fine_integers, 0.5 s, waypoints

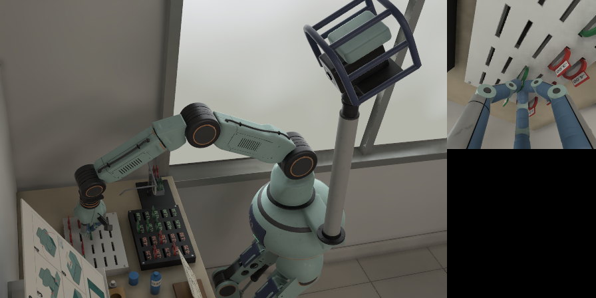R 620 -26 66, 0 -23 -97, 100 0 0, 0, tips 0 -8 146, 6 6 144, -5 5 145. Base. Camera 751 1260 1383, -31 -74 -60, -95 30 12
61968,-2611,6563,21048,21006,-2434,0,0,-772,14615,602,553,14435,-537,547,14499,0,0,0

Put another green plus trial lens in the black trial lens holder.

58677,-3693,12872,21050,21003,-2212,3012,0,1980,12627,-2144,-1245,11899,2107,-1455,11965,-16,-16,0
